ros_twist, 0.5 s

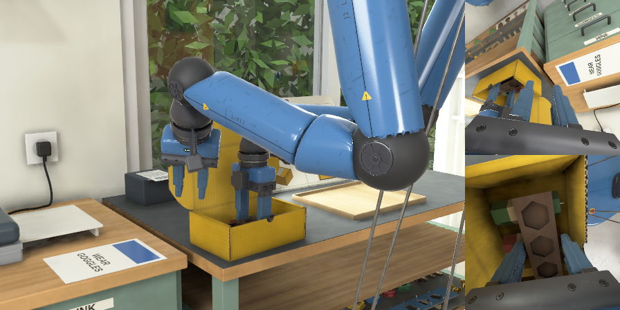R 460 4 914, 0 1 -100, -100 2 0, 60. L 384 222 1037, 40 -25 -88, 67 74 10, 30. Base. Camera -390 766 1283, 76 -63 -19, -64 -77 -1

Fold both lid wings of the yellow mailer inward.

right_twist: {linear: {x: -0.021, y: -0.080, z: 0.167}, angular: {x: 0.14, y: -0.12, z: -0.32}}
right_gripper: {position: 0.060}
left_twist: {linear: {x: 0.000, y: 0.000, z: 0.000}, angular: {x: 0.00, y: 0.00, z: 0.00}}
left_gripper: {position: 0.030}
cmd_vel: {linear: {x: 0.000, y: 0.000}, angular: {z: 0.000}}
